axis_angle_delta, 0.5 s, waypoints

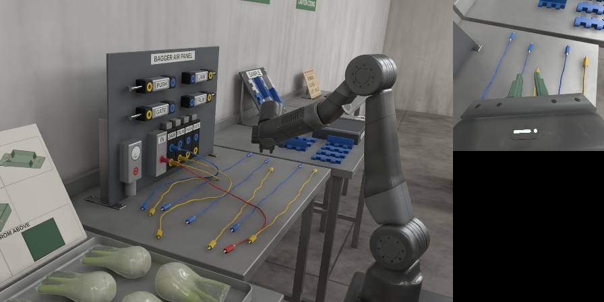R 551 -312 96, 25 -66 -71, -94 -35 0, 24. Base. Camera 52 1123 538, 40 -87 -29, -90 -43 6

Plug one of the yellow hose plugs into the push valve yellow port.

position: -0.9 -3.8 -5.0; rotation: 0.02 0.01 -1.00 12.6
base: 0.0 0.0 0.0
